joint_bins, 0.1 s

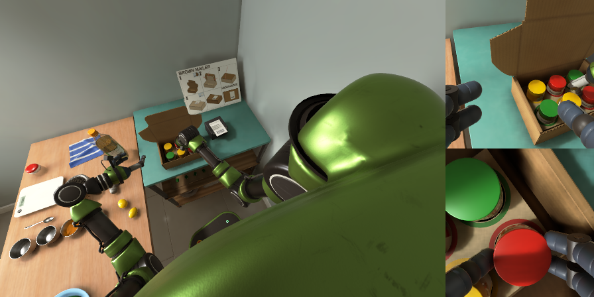R joints -10 7 96 10 -69 139, 574 -153 858, 9 -25 -96, -71 -70 11, 39, tips 0 -28 145, 12 29 146, -12 28 146. L joints 9 3 115 71 -102 46, 564 108 1052, 68 -53 -50, -62 -79 0, 66, tips 0 42 145, 12 -41 146, -12 -41 146. Torso joints 665. Base. Camera 88 -39 1655, 41 -29 -87, -58 -81 0

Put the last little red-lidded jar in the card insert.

128 128 128 128 128 128 49 128 126 129 128 130 128 128 130 129 125 129 129 124 128 126 121 128 125 129 128 131 128 128 131 128 128 128 128 128
